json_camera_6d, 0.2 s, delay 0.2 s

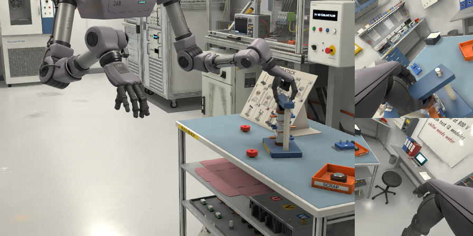R -135 -26 1477, 1 97 25, 71 17 -69, 96, tips 15 -12 123, 26 105 124, 5 106 125, -16 106 122, -40 102 103. L 421 -75 2036, 2 97 23, -100 2 -1, 34, tips 15 -21 125, 23 -70 125, 5 -70 126, -12 -43 55, -28 -40 51. Base. Camera 657, -1 -97 -25
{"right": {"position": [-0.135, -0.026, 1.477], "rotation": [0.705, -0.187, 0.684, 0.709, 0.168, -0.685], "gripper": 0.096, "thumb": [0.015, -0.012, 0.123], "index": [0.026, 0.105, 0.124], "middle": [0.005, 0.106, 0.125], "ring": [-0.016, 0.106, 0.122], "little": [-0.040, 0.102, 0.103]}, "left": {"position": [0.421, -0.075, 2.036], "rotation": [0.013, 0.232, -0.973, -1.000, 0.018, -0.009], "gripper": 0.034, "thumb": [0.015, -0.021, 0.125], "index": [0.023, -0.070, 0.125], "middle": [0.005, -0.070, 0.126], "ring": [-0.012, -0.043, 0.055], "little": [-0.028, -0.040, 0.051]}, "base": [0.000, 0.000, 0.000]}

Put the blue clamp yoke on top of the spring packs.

{"right": {"position": [-0.134, -0.026, 1.477], "rotation": [0.705, -0.187, 0.684, 0.709, 0.167, -0.685], "gripper": 0.096, "thumb": [0.015, -0.012, 0.123], "index": [0.026, 0.105, 0.124], "middle": [0.005, 0.106, 0.125], "ring": [-0.016, 0.106, 0.122], "little": [-0.040, 0.102, 0.103]}, "left": {"position": [0.422, -0.074, 2.035], "rotation": [0.013, 0.232, -0.973, -1.000, 0.020, -0.008], "gripper": 0.036, "thumb": [0.015, -0.020, 0.125], "index": [0.023, -0.071, 0.125], "middle": [0.005, -0.071, 0.125], "ring": [-0.012, -0.042, 0.056], "little": [-0.027, -0.040, 0.051]}, "base": [0.000, 0.000, 0.000]}
